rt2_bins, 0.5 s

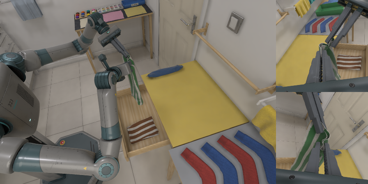R 670 58 1109, 49 76 -43, 87 -35 35, 11. L 678 119 1121, 42 -73 -54, -90 -40 -16, 3. Base. Camera 582 -583 1641, 12 63 -77, 95 -29 -9

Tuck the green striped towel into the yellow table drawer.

0 138 113 127 130 162 162 244 133 120 121 125 143 89 255 128 128 128
